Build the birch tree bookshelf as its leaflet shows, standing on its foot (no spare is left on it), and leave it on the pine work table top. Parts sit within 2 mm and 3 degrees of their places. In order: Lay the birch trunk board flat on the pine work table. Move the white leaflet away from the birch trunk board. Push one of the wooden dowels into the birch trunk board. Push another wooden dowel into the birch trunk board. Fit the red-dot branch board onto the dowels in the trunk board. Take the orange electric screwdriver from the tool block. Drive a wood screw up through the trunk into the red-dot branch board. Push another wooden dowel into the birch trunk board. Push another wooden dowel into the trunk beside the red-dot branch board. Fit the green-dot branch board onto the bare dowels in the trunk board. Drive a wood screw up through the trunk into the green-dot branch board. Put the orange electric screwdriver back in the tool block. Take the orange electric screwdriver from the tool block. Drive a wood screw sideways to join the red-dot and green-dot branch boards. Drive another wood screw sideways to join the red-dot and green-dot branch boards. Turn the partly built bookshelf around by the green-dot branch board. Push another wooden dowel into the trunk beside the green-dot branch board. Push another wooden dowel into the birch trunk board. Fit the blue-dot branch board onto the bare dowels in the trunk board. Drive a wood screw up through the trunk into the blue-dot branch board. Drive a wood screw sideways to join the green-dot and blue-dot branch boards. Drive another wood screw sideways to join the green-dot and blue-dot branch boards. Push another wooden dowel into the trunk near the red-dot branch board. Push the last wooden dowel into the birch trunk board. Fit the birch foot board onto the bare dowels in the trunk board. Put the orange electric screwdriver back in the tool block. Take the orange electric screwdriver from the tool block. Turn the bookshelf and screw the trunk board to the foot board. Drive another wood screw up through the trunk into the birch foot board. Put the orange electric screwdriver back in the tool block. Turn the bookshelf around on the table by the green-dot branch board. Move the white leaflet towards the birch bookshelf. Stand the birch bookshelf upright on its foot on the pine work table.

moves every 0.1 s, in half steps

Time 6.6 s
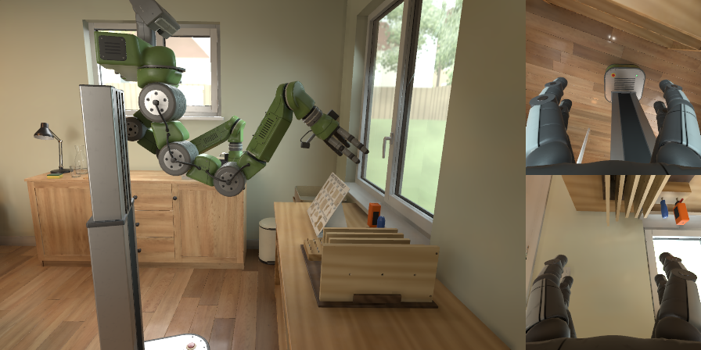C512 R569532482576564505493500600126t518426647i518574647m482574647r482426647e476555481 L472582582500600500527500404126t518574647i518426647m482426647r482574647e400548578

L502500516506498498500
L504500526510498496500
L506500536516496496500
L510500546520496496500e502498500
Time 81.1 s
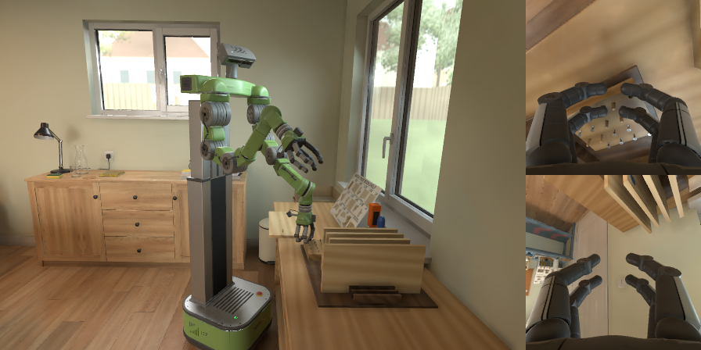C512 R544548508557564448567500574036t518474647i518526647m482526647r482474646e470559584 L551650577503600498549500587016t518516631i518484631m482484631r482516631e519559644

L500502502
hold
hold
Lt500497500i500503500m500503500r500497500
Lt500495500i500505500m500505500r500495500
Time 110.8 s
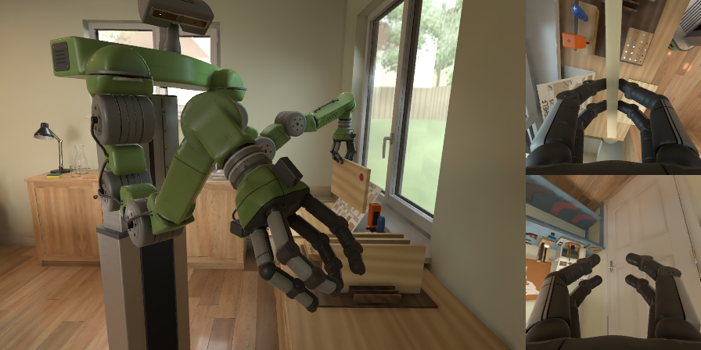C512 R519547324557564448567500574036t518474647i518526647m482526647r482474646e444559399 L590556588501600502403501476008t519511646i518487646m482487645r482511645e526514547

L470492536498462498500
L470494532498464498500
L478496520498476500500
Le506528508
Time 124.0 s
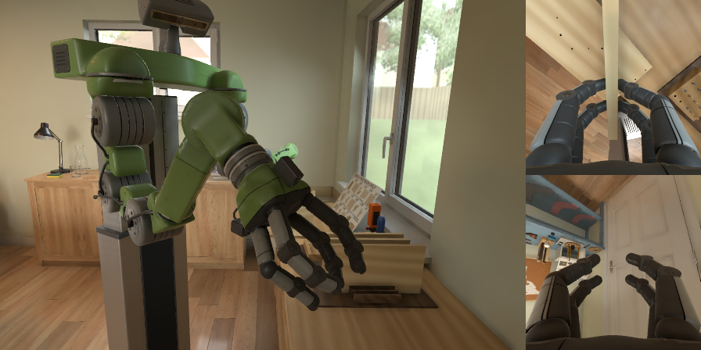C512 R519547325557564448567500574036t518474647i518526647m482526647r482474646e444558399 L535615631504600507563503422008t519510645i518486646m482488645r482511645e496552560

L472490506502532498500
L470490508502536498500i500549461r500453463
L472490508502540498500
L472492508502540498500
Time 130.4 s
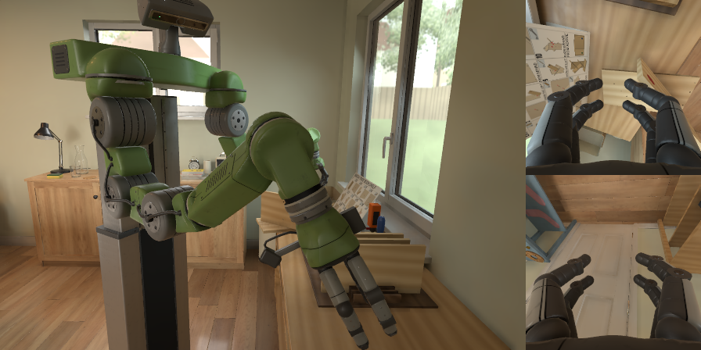C512 R535570340545587483503518598063t518460647i518540647m482540647r482460646e456553395 L574593626521597514404523485030t519523647i518477646m482477646r482523646e511549561

R524534524500470520500 L574476428510536494500e522510464
R524534524500470520500 L570476424512536494500e524512462
R524534522500470520500 L568474420512536494500
R524532522500470520500 L564474416512536494500
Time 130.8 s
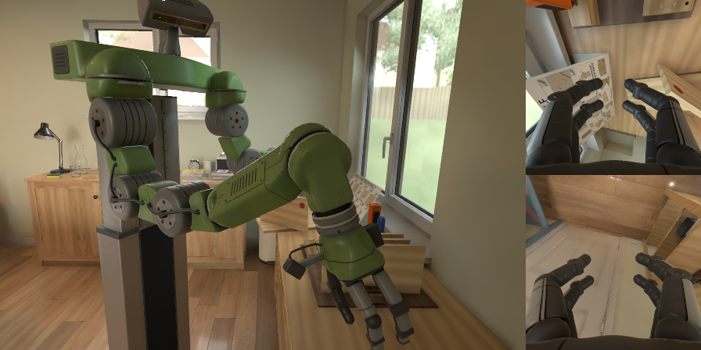C512 R541577345534594492479516596063t518460647i518540647m482540647r482460646e463550393 L591588610528595516404527513030t519523647i518477646m482477646r482523646e516551552

R526532524500470520500 L558474414510534492500
R526534524498470520500 L554474412510534492500
R524534524498470520500 L550474410512536492500
R524534524500470520500 L548472406512536492500
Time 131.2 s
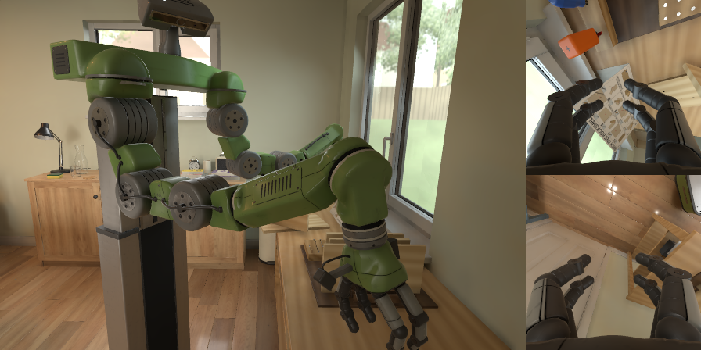C512 R546584350522597497459513590063t518460647i518540647m482540647r482460646e471546393 L602584594536592516411529536030t519523647i518477646m482477646r482523646e519553544

R526532524500470518500 L544472404512534492500
R526532522500470518500 L540472404512534492500
R522532522498472518500 L534472402512536492500
R520528520498476516500 L530472400510536492500
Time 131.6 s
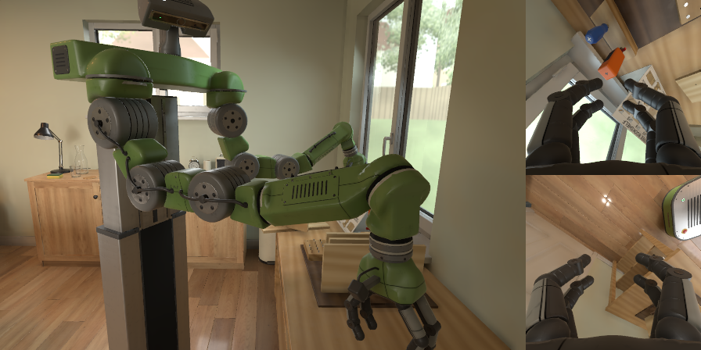C512 R552592355506600500436504577063t518460647i518540647m482540647r482460646e481541392 L613578572546588514427528562030t519523647i518477646m482477646r482523646e520555535

R514518518500482512500 L526470398510534492500
R506510512500488506500 L522470398512534490500
R500504504498494502500 L516470398512534490500
L510470396512534490500
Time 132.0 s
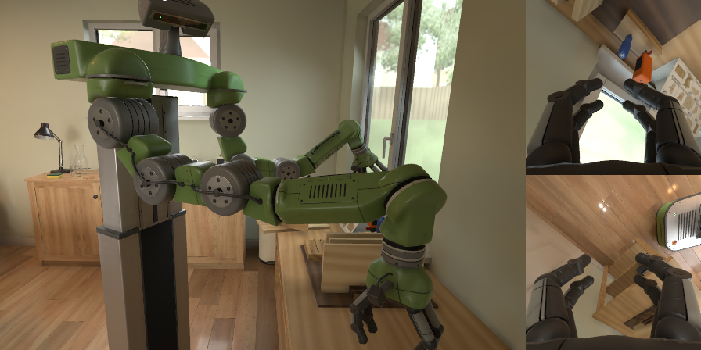C512 R554596358500600500429500570063t518460647i518540647m482540647r482460646e485539393 L619572550554584509447526581030t519523647i518477646m482477646r482523646e520557526

R496498500 L504470396512534490500
L502468396512534490500
L498470396510534490500
L492470396510534488500
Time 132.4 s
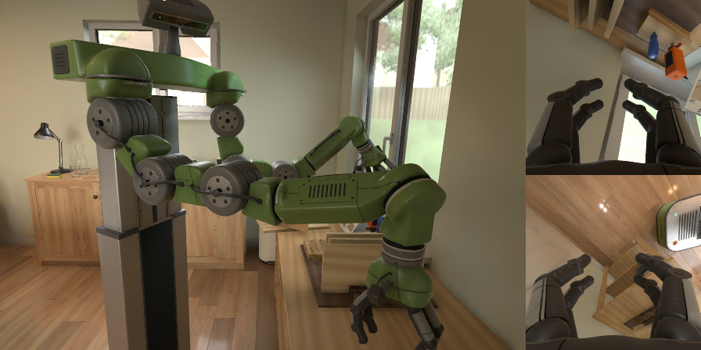C512 R554596358500600500429500570063t518460647i518540647m482540647r482460646e485539393 L620565528561579502470521593030t519523647i518477646m482477646r482523646e518559518

L486470396512534488500
L482470396512534488500
L476470398510534488500
L472470400510534486500
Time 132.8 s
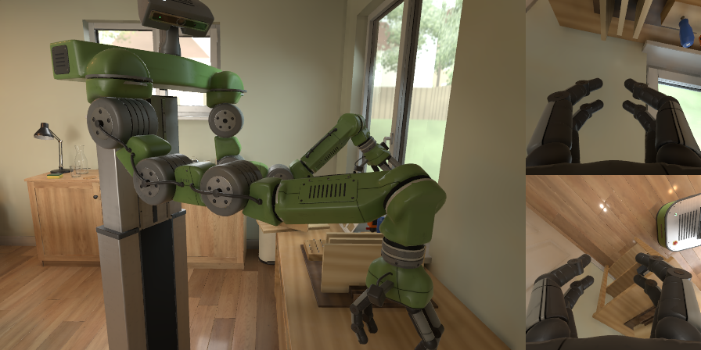C512 R554596358500600500429500570063t518460647i518540647m482540647r482460646e485539393 L618559505568573493495514599030t519523647i518477646m482477646r482523646e515561511

L466472400510534486500
L462472402510534486500
L460472410510532486500
L460476420510528488500
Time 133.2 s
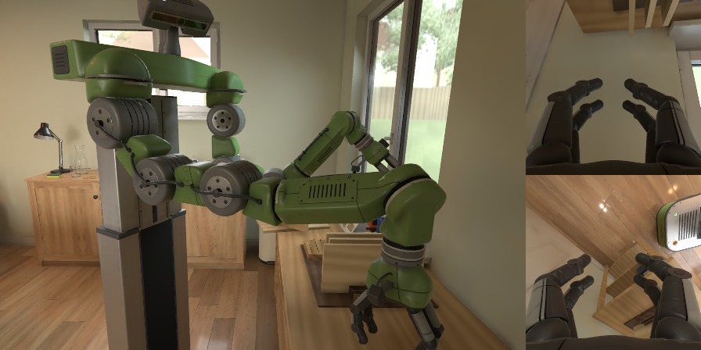C512 R554596358500600500429500570063t518460647i518540647m482540647r482460646e485539393 L611553485572567482520505598030t519523647i518477646m482477646r482523646e510564505

L468482440506520490500
L480488462504514494500
L490492482
L496496494500504500500
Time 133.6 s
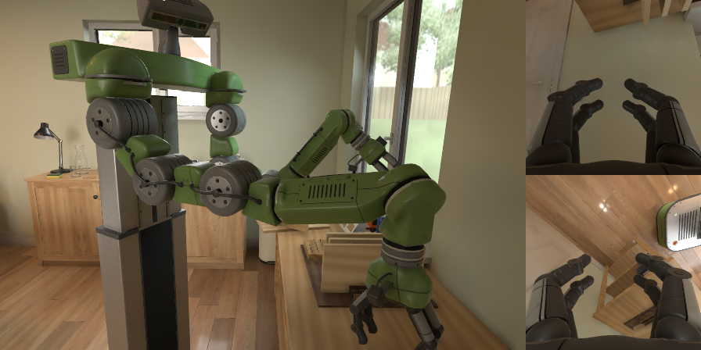C512 R554596358500600500429500570063t518460647i518540647m482540647r482460646e485539393 L606551475573564477531499595030t519523647i518477646m482477646r482523646e507565503

hold
hold
L496498502
hold
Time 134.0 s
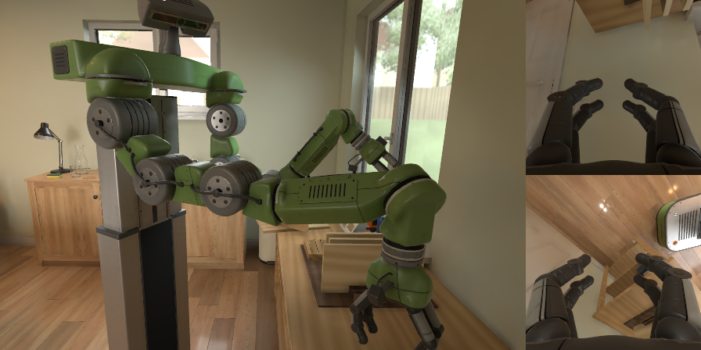C512 R554596358500600500429500570063t518460647i518540647m482540647r482460646e485539393 L606551475573564476532500595030t519523647i518477646m482477646r482523646e507565503

R496494502 L496494502
R496486502e502482498 L498486500e514498496
R498478502e502476498 L498478500e516492496
R498478500e504480498 L498478500e510488498
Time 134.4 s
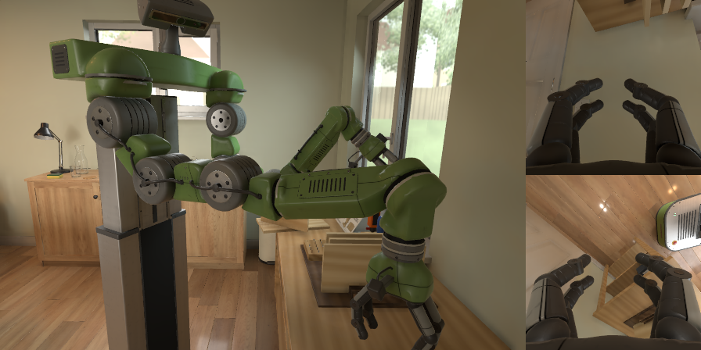C512 R554593358500600500429500570063t518460647i518540647m482540647r482460646e485537393 L606548475573564476531500595030t519523647i518477646m482477646r482523646e509564503

Re504488498 Le502490500
hold
Re502496498 Le500500500
Re502496498 Le500500500
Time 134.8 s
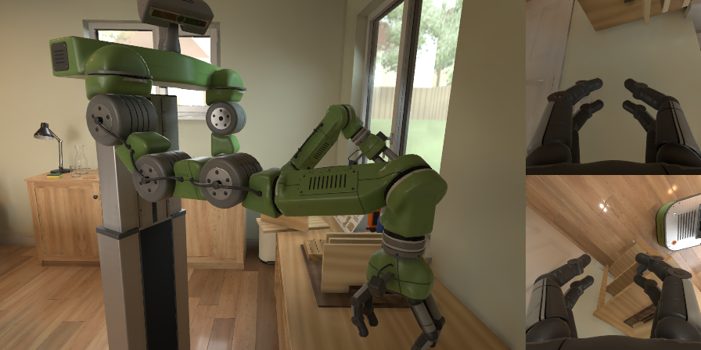C512 R554592358500600500429500570063t518460647i518540647m482540647r482460646e485535393 L606547475573564476531500595030t519523647i518477646m482477646r482523646e509563503

Re502496498 Le500498500
hold
hold
B500501501
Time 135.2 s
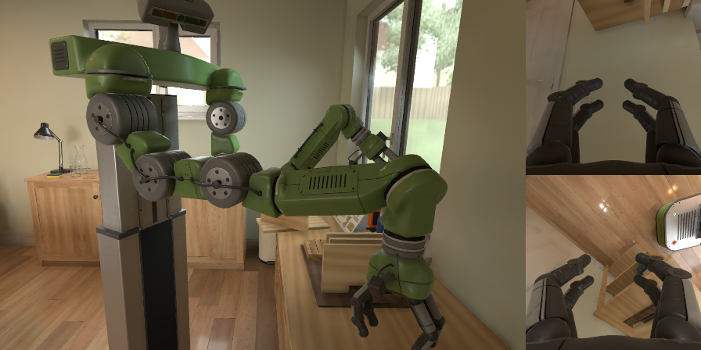C512 R554592358500600500429500570063t518460647i518540647m482540647r482460646e485535393 L606547475573564476531500595030t519523647i518477646m482477646r482523646e509562503

B501506507
B502515517
B503524527
B503532536
